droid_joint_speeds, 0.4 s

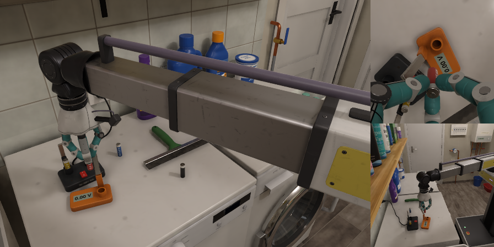R joints -22 179 165 0 -90 -84, 779 293 148, 1 0 -100, -28 96 -1, 9, tips 0 -12 146, 12 6 146, -11 6 146. Torso joints 764. Camera 185 419 613, 67 -49 -55, -59 -81 0

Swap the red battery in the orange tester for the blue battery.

[0.14, 0.081, 0.082, 0.01, 0.09, -0.59, 1.00, 0.000, 0.000, 0.000, 0.000, 0.000, 0.000, 0.000, 0.000, 0.000, 0.000]
